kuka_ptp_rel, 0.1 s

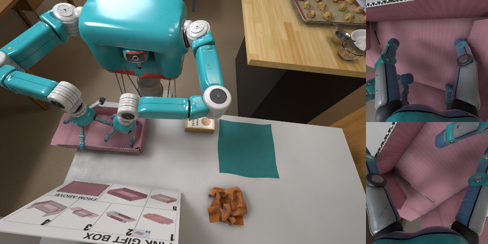R joints 85 45 -65 106 89 -94 75, 443 -119 806, 0 1 -100, 100 7 0, 126, tips 0 -104 100, 104 0 100, 0 104 100, -104 0 100. L joints 85 37 -69 103 -93 72 -139, 440 3 792, 2 -35 -94, -75 62 -25, 126, tips 0 73 123, 73 0 123, 0 -73 123, -73 0 123. Torso joints 279. Base. Camera 726 267 1488, -47 -1 -88, -13 99 5

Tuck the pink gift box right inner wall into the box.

R: PTP_REL {A1 0.13, A2 -0.11, A3 0.04, A4 -0.25, A5 0.07, A6 -0.09, A7 -0.10}
